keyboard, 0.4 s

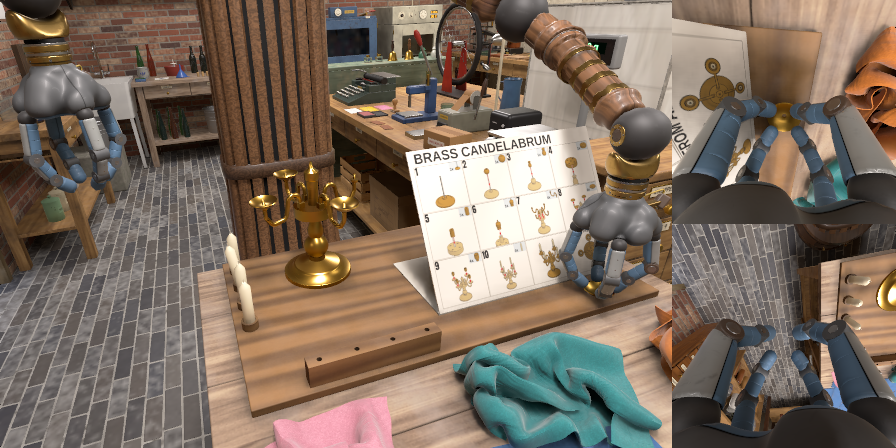R -431 230 689, 0 100 0, 81 0 -58, 40, tips 0 -30 179, 30 0 179, 0 30 179, -30 0 179. L 477 475 678, 0 100 0, 92 0 -38, 33, tips 0 26 177, 28 0 178, 0 -27 178, -28 1 177. Base. Camera 515, -2 44 90, 100 4 0

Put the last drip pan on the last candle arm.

L> a15 r58 w6 e4 x15 thumb 0 -1 0 index -4 0 -1 middle 0 2 -1 ring 2 0 -1
